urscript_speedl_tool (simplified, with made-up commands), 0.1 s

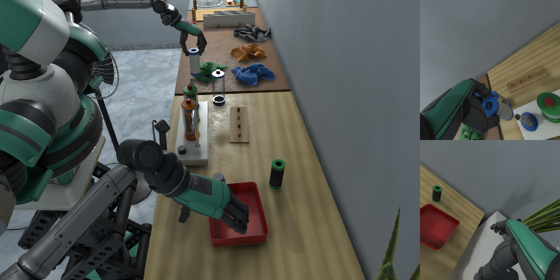R -19 502 332, 0 100 0, 100 0 0, 96, tips 15 -12 123, 21 106 124, 4 106 125, -13 107 122, -28 104 102. L -90 512 1120, 1 100 3, -99 1 -12, 37, tips 16 -21 124, 21 -74 126, 3 -73 125, -12 -68 122, -28 -70 109. Base. Camera 806, -3 66 75, 100 4 0

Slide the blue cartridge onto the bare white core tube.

right: speedl(in_tool([0.000, 0.000, 0.000, 0.00, 0.00, 0.00]), a=5)
right: rq_move(0)
right: set_thumb([0.000, 0.000, 0.000])
right: set_index([0.000, 0.000, 0.000])
right: set_middle([0.000, 0.000, 0.000])
right: set_ring([0.000, 0.000, 0.000])
right: set_little([0.000, 0.000, 0.000])
left: speedl(in_tool([0.082, 0.082, 0.018, 0.39, -0.38, -0.01]), a=5)
left: rq_move(198)
left: set_thumb([0.000, 0.000, 0.000])
left: set_index([0.000, 0.000, 0.000])
left: set_middle([0.000, 0.000, 0.000])
left: set_ring([0.000, 0.000, 0.000])
left: set_little([0.000, 0.000, 0.000])
set_base([0.000, 0.000, 0.00])
